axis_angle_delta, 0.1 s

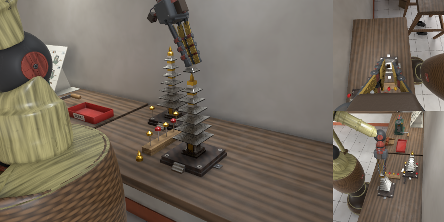R 494 -97 333, -1 -41 -91, -100 1 0, 19. Base. Camera -257 -604 514, 73 59 -35, 61 -79 -5

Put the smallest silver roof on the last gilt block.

position: 0.0 0.0 -1.2; rotation: 0.53 -0.71 0.46 0.1; gripper: 0.0
base: 0.0 0.0 0.0
